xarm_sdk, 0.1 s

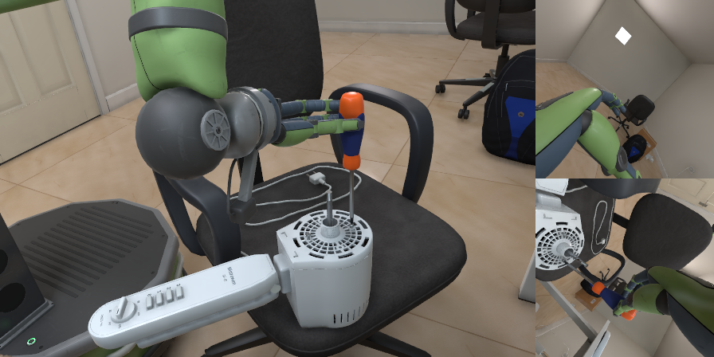R 39 -808 768, 75 -65 -15, 61 76 -24, 21, tips 26 49 145, 23 87 145, 5 82 147. L 532 -87 1014, 38 -88 -27, -92 -36 -12, 118, tips 15 27 141, 23 -110 144, 6 -110 144. Camera -432 -980 987, 72 47 -52, 50 -86 -10
right.set_servo_cartesian([39.4, -808.1, 767.7, -121.6, 73.9, -161.4])
right.set_gripper_position(149)
right.move_thumb(25.9, 48.8, 145.4)
right.move_index(22.6, 86.8, 145.4)
right.move_middle(4.8, 82.3, 146.7)
left.set_servo_cartesian([532.4, -86.7, 1014.2, -156.6, -72.9, -91.0])
left.set_gripper_position(850)
left.move_thumb(15.1, 27.5, 140.9)
left.move_index(23.2, -110.2, 143.8)
left.move_middle(6.1, -110.3, 143.7)

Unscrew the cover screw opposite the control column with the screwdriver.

right.set_servo_cartesian([41.8, -807.9, 773.2, -121.1, 73.0, -162.9])
right.set_gripper_position(40)
right.move_thumb(27.7, 88.6, 130.5)
right.move_index(23.1, 63.5, 141.8)
right.move_middle(6.0, 66.1, 142.1)
left.set_servo_cartesian([532.3, -86.9, 1014.3, -156.8, -72.9, -90.9])
